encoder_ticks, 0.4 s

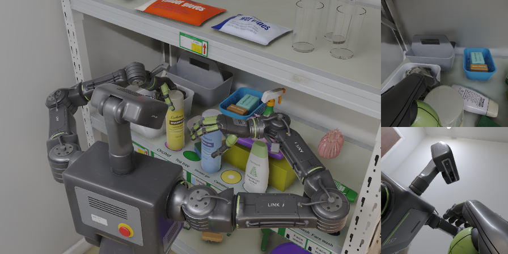R joints 109 75 -92 120 6 74 103, 231 -146 308, -37 67 -64, -32 56 77, 80, tips 15 -1 124, 21 94 126, 4 94 126, -12 94 122, -27 93 108. L joints 92 44 -68 109 65 -80 89, 539 112 221, 14 -47 -87, -96 -28 0, 80, tips 15 1 125, 21 -94 125, 4 -94 125, -13 -95 122, -27 -92 108. Torso joints 450. Base. Camera -665 -522 1065, 74 35 -58, 42 -91 -1
3288,2902,1004,3416,2119,2889,3216,80,15,-1,124,21,94,126,4,94,126,-12,94,122,-27,93,108,3091,2554,1279,3288,2791,1140,3059,80,15,1,125,21,-94,125,4,-94,125,-13,-95,122,-27,-92,108,450,0,0,2048

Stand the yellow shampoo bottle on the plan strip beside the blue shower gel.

3288,2902,1004,3416,2119,2889,3216,79,15,-1,124,21,94,126,4,94,125,-12,94,122,-28,95,107,3091,2555,1280,3288,2791,1140,3059,49,16,-26,124,21,-80,126,4,-86,125,-13,-88,122,-28,-91,109,450,0,0,2048
